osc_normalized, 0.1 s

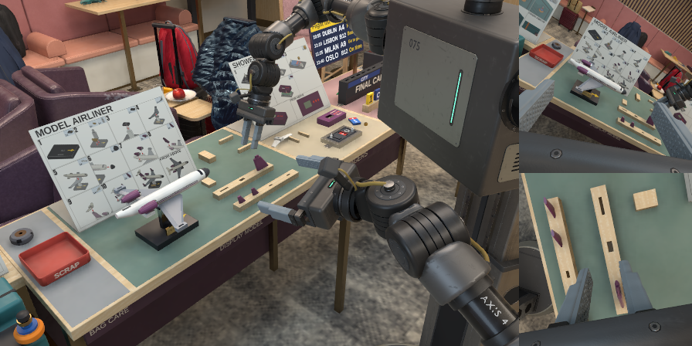R 354 -508 136, 30 16 -94, 49 -87 1, 31. L 439 54 346, 51 -84 -19, -78 -55 30, 110. Base. Camera 667 704 787, -23 -82 -52, -96 29 -3

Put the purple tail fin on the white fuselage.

[-0.063, -0.049, -0.057, 0.000, 0.000, 0.000, 0.43, 0.000, 0.000, 0.000, 0.000, 0.000, 0.000, -1.00, 0.000, 0.000, 0.000]
